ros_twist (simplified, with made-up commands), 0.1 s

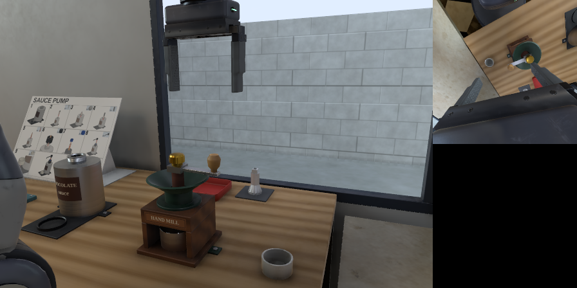R 395 -50 1130, 0 0 -100, 0 100 0, 110. Camera -46 -337 1157, 83 50 -23, 51 -86 -2

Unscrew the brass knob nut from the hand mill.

twist: {linear: {x: 0.003, y: 0.004, z: -0.002}, angular: {x: 0.00, y: -0.01, z: 0.00}}
gripper: {position: 0.070}
